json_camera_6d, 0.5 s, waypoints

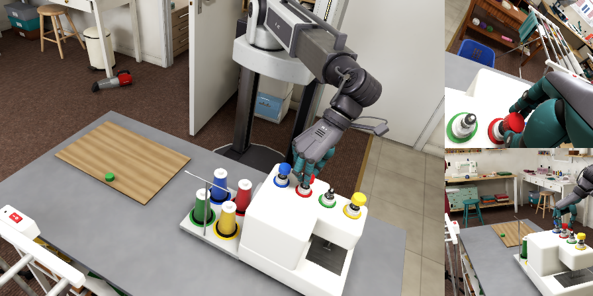R 205 68 744, -6 76 64, -82 34 -47, 22, tips 14 26 122, 24 62 123, 7 63 123, -8 29 65, -17 31 56. Base. Camera 798, 6 -76 -65
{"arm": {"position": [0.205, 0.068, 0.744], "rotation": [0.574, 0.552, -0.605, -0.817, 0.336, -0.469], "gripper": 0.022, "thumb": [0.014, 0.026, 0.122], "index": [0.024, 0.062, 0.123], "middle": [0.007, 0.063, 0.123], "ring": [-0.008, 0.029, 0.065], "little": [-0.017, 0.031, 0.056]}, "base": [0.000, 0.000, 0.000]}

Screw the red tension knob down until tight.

{"arm": {"position": [0.204, 0.067, 0.746], "rotation": [-0.325, 0.595, -0.735, -0.944, -0.254, 0.211], "gripper": 0.007, "thumb": [0.017, 0.039, 0.118], "index": [0.023, 0.057, 0.122], "middle": [0.006, 0.057, 0.121], "ring": [-0.008, 0.029, 0.063], "little": [-0.017, 0.031, 0.057]}, "base": [0.000, 0.000, 0.000]}
